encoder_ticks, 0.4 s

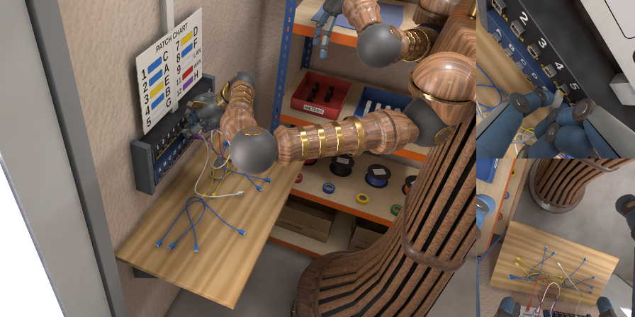R joints -73 104 57 136 -132 -113 -138, 355 -166 592, -19 15 -97, 43 90 5, 195, tips 0 -110 179, 109 0 179, 0 109 179, -109 0 179. L joints 40 89 -102 113 -136 75 90, 785 139 321, 64 7 -77, 76 10 64, 0, tips 0 -21 146, 14 -3 182, 0 24 105, -14 -2 182. Torso joints 479. Base. Camera 266 1226 1254, 22 -72 -66, -94 -34 5
1222,3229,2698,3598,545,765,476,195,0,-110,179,109,0,179,0,109,179,-109,0,179,2502,3064,887,3337,496,2905,3075,0,0,-21,146,14,-3,182,0,24,105,-14,-2,182,479,0,0,2048

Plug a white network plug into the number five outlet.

1224,3230,2700,3596,547,766,476,195,0,-110,179,109,0,179,0,109,179,-109,0,179,2548,3071,882,3338,512,2798,2961,0,0,-26,140,-2,-1,173,0,25,111,0,-1,174,479,0,0,2048
